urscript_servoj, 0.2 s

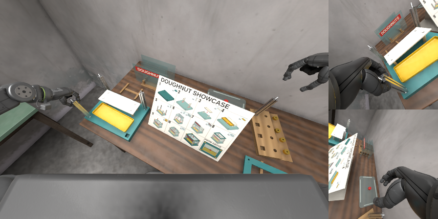R joints 106 102 -86 118 101 -73 -7, 391 -409 389, 0 0 -100, 91 42 0, 40, tips 13 13 104, 20 66 106, 6 65 105, -8 34 55, -18 33 50. L joints 59 87 -80 97 103 -34 -26, 465 439 170, 0 -1 -100, -90 43 0, 14, tips 13 -24 104, 20 -51 105, 5 -51 105, -9 -36 47, -18 -35 43. Torso joints 793. Base. Head 0 58. Camera 121 0 668, 52 0 -85, 0 -100 0
servoj([1.8548, 1.7739, -1.4928, 2.0651, 1.7695, -1.2678, -0.1191]) # right
rq_move(129) # right
set_thumb([0.013, 0.013, 0.104]) # right
set_index([0.020, 0.066, 0.106]) # right
set_middle([0.006, 0.065, 0.105]) # right
set_ring([-0.008, 0.034, 0.055]) # right
set_little([-0.018, 0.033, 0.050]) # right
servoj([1.0271, 1.5212, -1.4021, 1.6936, 1.7943, -0.5940, -0.4588]) # left
rq_move(210) # left
set_thumb([0.013, -0.024, 0.104]) # left
set_index([0.020, -0.051, 0.105]) # left
set_middle([0.005, -0.051, 0.105]) # left
set_ring([-0.009, -0.036, 0.047]) # left
set_little([-0.018, -0.035, 0.043]) # left
set_torso([0.793])
set_base([0.000, 0.000, 0.0000])
set_head([0.0002, 1.0184])

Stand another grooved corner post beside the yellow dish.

rq_move(128) # right
set_little([-0.018, 0.033, 0.049]) # right
servoj([1.0207, 1.5166, -1.4057, 1.6880, 1.7959, -0.5840, -0.4642]) # left
rq_move(255) # left
set_thumb([0.015, -0.044, 0.097]) # left
set_index([0.018, -0.040, 0.101]) # left
set_middle([0.005, -0.043, 0.101]) # left
set_ring([-0.009, -0.035, 0.047]) # left
set_little([-0.018, -0.035, 0.042]) # left
set_base([0.000, 0.000, 0.0001])
